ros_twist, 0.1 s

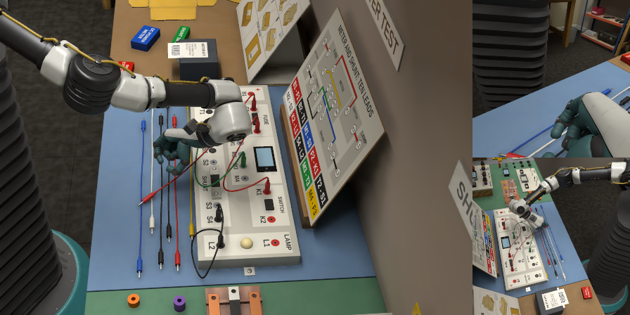R 132 -578 76, -48 20 -85, 33 94 3, 8, tips 18 30 106, 18 63 108, 6 43 74, -10 40 66, -21 39 59. Base. Camera -711 -1221 1131, 63 34 -69, 50 -87 3

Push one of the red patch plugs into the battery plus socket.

twist: {linear: {x: -0.052, y: 0.007, z: -0.113}, angular: {x: -0.05, y: -0.06, z: 0.05}}
gripper: {position: 0.009}
thumb: {thumb_x: 0.000, thumb_y: 0.000, thumb_z: 0.000}
index: {index_x: 0.000, index_y: 0.000, index_z: 0.000}
middle: {middle_x: 0.000, middle_y: 0.000, middle_z: 0.000}
ring: {ring_x: 0.000, ring_y: 0.000, ring_z: 0.000}
little: {little_x: 0.000, little_y: 0.000, little_z: 0.000}
cmd_vel: {linear: {x: 0.000, y: 0.000}, angular: {z: 0.00}}
